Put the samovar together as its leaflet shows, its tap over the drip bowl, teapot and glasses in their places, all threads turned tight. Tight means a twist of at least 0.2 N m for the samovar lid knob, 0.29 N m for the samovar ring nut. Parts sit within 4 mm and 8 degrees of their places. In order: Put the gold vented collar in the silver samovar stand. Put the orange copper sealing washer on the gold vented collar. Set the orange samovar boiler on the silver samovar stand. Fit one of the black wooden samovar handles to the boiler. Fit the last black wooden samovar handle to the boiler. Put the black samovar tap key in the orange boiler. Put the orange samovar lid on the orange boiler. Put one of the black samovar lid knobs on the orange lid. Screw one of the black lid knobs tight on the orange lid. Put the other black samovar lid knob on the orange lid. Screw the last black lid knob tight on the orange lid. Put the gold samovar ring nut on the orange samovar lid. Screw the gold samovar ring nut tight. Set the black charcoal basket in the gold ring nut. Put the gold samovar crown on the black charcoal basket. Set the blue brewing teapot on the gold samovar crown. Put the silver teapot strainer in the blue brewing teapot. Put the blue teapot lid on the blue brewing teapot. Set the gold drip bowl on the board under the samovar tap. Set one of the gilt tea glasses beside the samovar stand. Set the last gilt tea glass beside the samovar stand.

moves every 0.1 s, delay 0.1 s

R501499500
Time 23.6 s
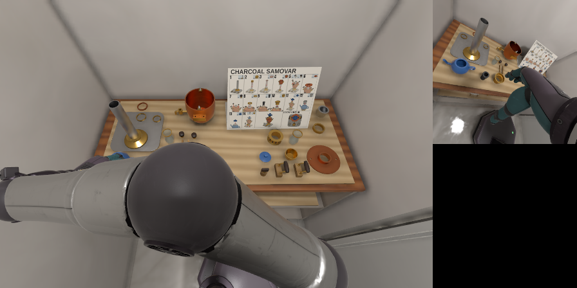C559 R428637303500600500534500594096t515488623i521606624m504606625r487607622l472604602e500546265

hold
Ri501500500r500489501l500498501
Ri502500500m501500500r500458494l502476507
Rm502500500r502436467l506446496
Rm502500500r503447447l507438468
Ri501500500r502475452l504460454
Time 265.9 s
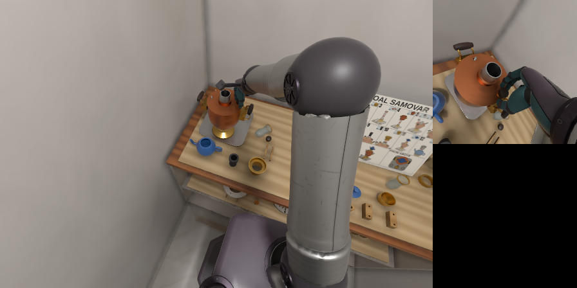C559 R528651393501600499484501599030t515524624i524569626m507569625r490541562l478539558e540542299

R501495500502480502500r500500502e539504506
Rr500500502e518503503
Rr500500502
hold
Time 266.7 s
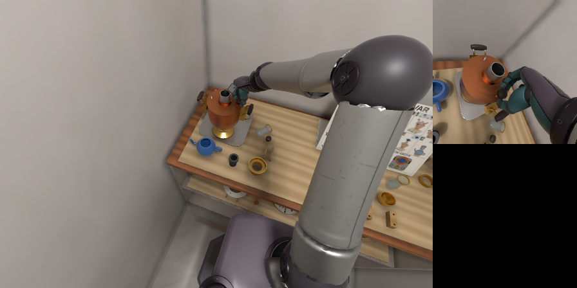C559 R528650393500600500461499592025t515526624i524566626m507567625r490541565l479539559e557543301

Rt500499500i499500500m500495500
Rm500495500
R501500498500503500500t500503499i499497499m499500500
R501500498500514500500t501512497i499493498m499498498r500500499l500500499e475497496
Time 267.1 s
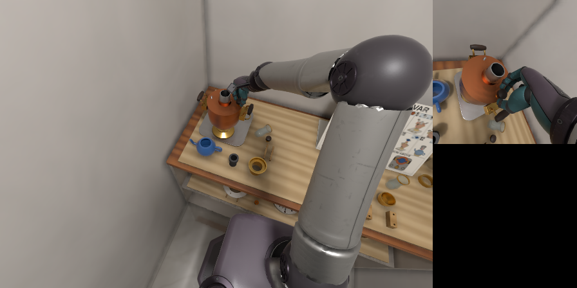C559 R528650393500600500462499592023t515525625i523565625m507563626r490541565l479539559e556543301

R501501498499528500500t502519495i499490498m499495497r500500497l500500497e449496491
R500500498500538500500t502517496l501500497e427499487
R500499498500542500500t503517495i499490497m500493497r500500497e416506485
R500499499500544499500t503519494i498488496m500492497r500500497l501501497e415514485
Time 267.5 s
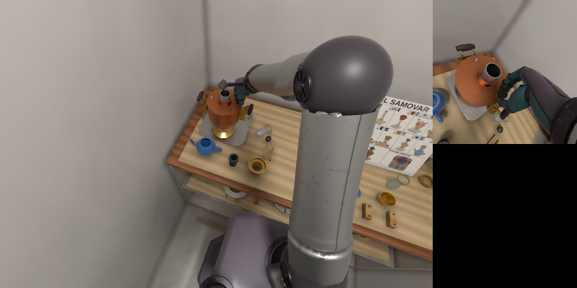C559 R528650393499600499492501600019t514529624i524563626m506563625r490541563l479539557e543542299

R501499499500548499500t504521494i498487496m500491497
R501499499500554499500r500500497
R500498499501558498500r500501497l500500498
R500498499501560498500t504521493l500500498
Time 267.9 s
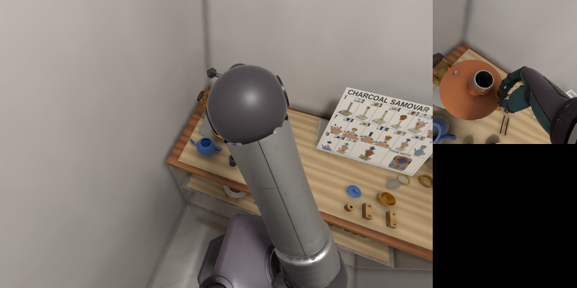C559 R528650393498600499546502589019t514529624i524563626m506563625r490541560l479540554e516548294

R499498499501561498500
R500499499500561499500r500501498l500501498
R500499499500549499500
R500499498500530500500
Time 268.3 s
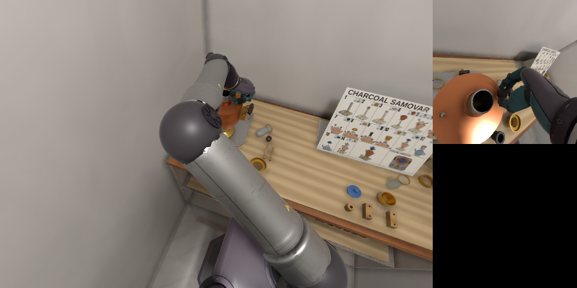C559 R528650393499600501592500538019t514529624i524563626m506563625r490542557l479540552e497565295

R500499498t505521493r499501499l500501499
hold
hold
Rt505520494
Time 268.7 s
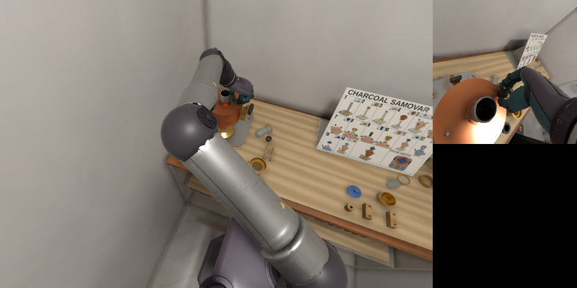C559 R528650393500600501598500521019t514529624i524563626m506563625r490543556l478542551e495572299

Rt502510497i499494498m500496498
R501499499500496500500t500499500i500501500m500501500
R501499499500480500500t500498500i500502500m500502500
R501499499500462500500t500496500i500504500m500504500
R501499498500448500500t500496500i500504500m500504500
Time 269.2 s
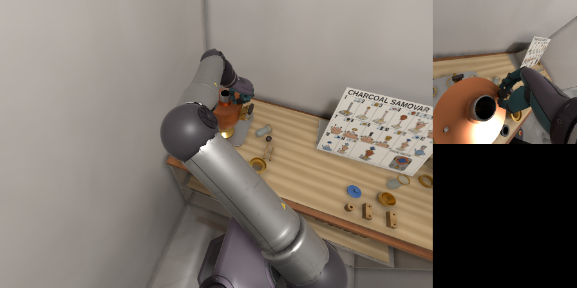C559 R528650393499600500595500533023t514527624i525565626m506565625r490543556l478542551e496570298

R501499498500442500500
R501499498500440500500t500499500i500503500r500499502l500499501
R501500498501440500500i499501500m500501500r500498504l500499503
R501499498501444500500t501501500r500499503l501498506
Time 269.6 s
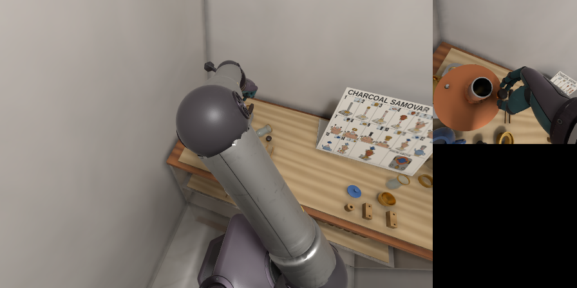C559 R528650393499600499555501584030t514524624i525569626m506568625r490542557l478541551e505555293

R500498498502449500500r500499506
R500497498502453500500l500499502e588478513
R500497499501455501500r500500504l500500502e587489514
R500496499501456501500r500500502e584498515
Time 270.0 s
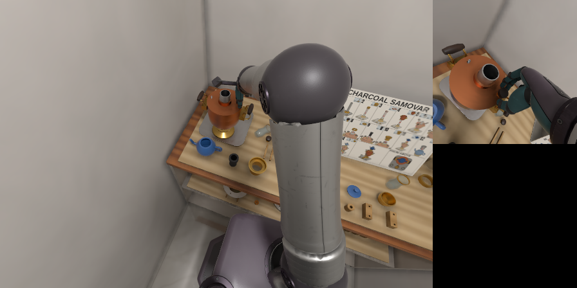C559 R528651393501600499499501600029t515525624i524569626m506569625r490541563l478539556e532543297

R501495500501464501500r500500502e569504512
R501495500501477501500l501500502e544504507
Rr500500502e521503504
hold
